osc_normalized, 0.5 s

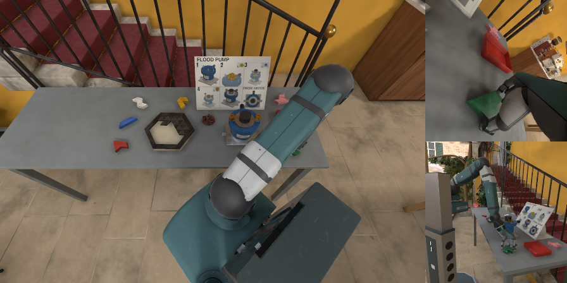R 78 -522 18, -19 -5 -98, 28 -96 0, 44, tips 15 6 125, 15 86 125, 6 44 74. Base. Head -41 57. Camera -8 127 853, 40 -36 -84, -66 -75 0

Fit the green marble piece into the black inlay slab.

[0.000, 0.000, 0.000, 0.000, 0.000, 0.000, 0.48, 0.007, 0.086, -0.006, 0.005, -0.079, -0.005, 0.000, 0.000, -0.033, 0.000, 0.000, 0.000, 0.000, 0.000]
